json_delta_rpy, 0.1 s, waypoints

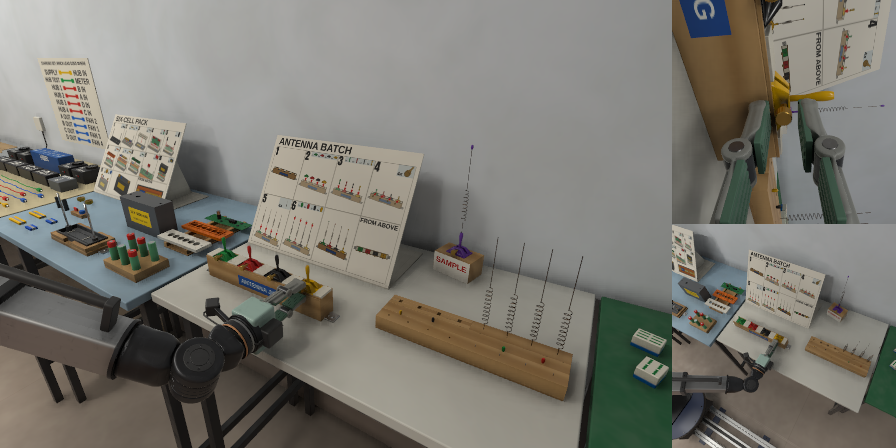R 625 588 60, 0 100 0, 4 0 100, 20. Base. Camera 1034 119 476, -51 76 -41, 83 55 -2

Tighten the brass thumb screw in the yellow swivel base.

{"arm": {"position": {"x": -0.3, "y": 0.4, "z": 0.3}, "rotation": {"roll": -0.2, "pitch": -23.4, "yaw": 0.0}, "grip": 0.08}, "base": {"forward": -0.4, "left": 0.0, "turn_left": 0.0}}
